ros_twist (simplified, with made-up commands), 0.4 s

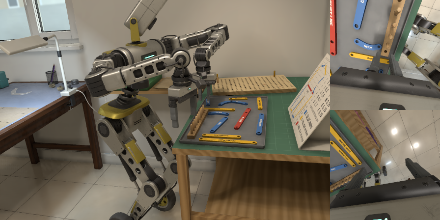R 490 -310 163, 0 0 -100, 0 -100 0, 110. L 342 101 89, 0 1 -100, -96 -29 0, 26. Base. Camera 1038 -1152 564, -56 75 -34, 82 57 -9

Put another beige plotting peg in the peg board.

right_twist: {linear: {x: 0.000, y: 0.000, z: 0.000}, angular: {x: 0.00, y: 0.00, z: 0.00}}
right_gripper: {position: 0.110}
left_twist: {linear: {x: 0.000, y: -0.043, z: -0.009}, angular: {x: 0.00, y: 0.00, z: 0.00}}
left_gripper: {position: 0.026}
cmd_vel: {linear: {x: 0.000, y: 0.000}, angular: {z: 0.000}}
